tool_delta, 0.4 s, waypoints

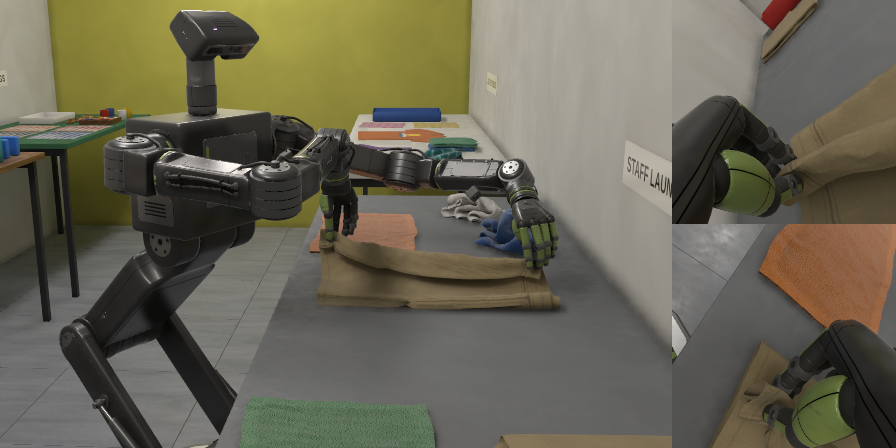R -14 450 1720, -2 97 -23, 14 23 96, 0, tips 16 32 124, 21 47 125, 8 48 126, -13 47 122, -28 49 110. L 397 470 1571, 12 93 -35, 7 34 94, 0, tips 15 -37 125, 21 -55 127, 1 -50 127, -12 -47 122, -27 -49 110. Base. Camera 539, 0 24 97, 100 1 0

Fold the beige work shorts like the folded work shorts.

R500528534517498500499t503531487i497483491m497490494r500501500l500500500 L501526513519500498499t504466484i499522490m503511494l500500500 B500500500
